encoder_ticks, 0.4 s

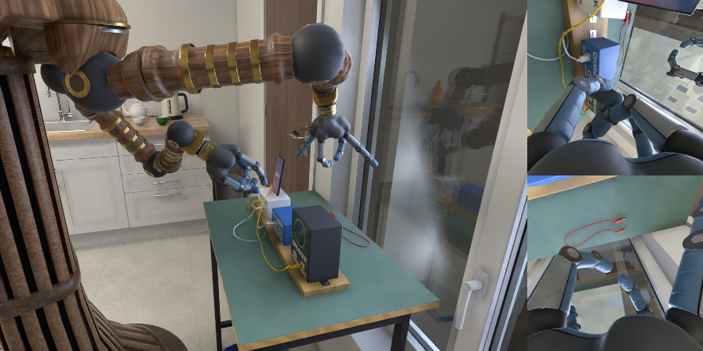R joints 49 98 -100 97 85 -71 37, 785 -295 1031, 24 -2 -97, 95 21 23, 21, tips 0 -20 163, 146 0 157, 0 20 163, -146 0 157. L joints 14 37 -87 129 -3 -91 -67, 502 -236 996, 66 -47 -59, 73 57 37, 0, tips 0 -33 117, 22 1 179, 0 6 154, -22 1 179. Torso joints 351. Base. Camera -67 -1021 1369, 57 75 -33, 80 -60 0
2610,3158,912,3151,3010,1244,2474,21,0,-20,163,146,0,157,0,20,163,-146,0,157,2202,2464,1053,3518,2012,1010,1288,0,0,-33,117,22,1,179,0,6,154,-22,1,179,351,0,0,2048

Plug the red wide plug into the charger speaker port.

2509,3079,871,3017,3037,1210,2724,22,0,-20,163,146,0,157,0,21,163,-146,0,157,2195,2467,1059,3519,2014,1002,1288,0,0,-34,119,22,0,179,-1,16,146,-23,1,179,347,0,0,2048
